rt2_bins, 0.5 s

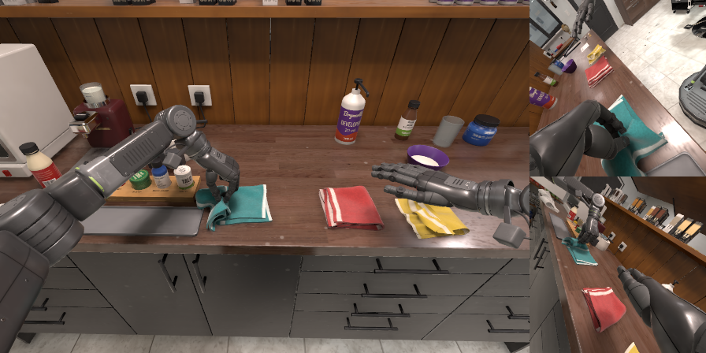R 458 -306 1034, 28 24 -93, 70 62 37, 30, tips 56 104 74, 27 143 96, 4 153 102, -17 145 97, -40 123 85. L 562 107 976, 0 10 -100, 1 100 10, 0, tips 21 -36 125, 23 -53 126, 6 -47 124, -10 -43 56, -22 -42 51. Base. Head 0 39. Camera 84 -2 1442, 77 0 -64, 0 -100 0

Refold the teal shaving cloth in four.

0 128 128 128 128 128 128 178 128 128 128 128 128 128 128 128 128 128 128 128 128 128 128 128 128 128 128 128 128 165 125 157 135 130 107 131 129 106 132 128 129 134 128 130 133 128 128 128 128 128
